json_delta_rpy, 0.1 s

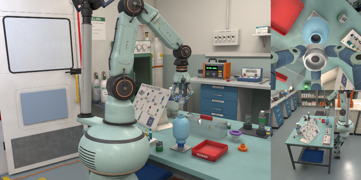R 297 -136 1061, -1 1 -100, -14 99 1, 35, tips 0 -26 146, 22 13 146, -22 13 146. Base. Camera -758 -821 1342, 71 69 -18, 69 -72 -3

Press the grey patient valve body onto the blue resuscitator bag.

{"arm": {"grip": 0.14}}
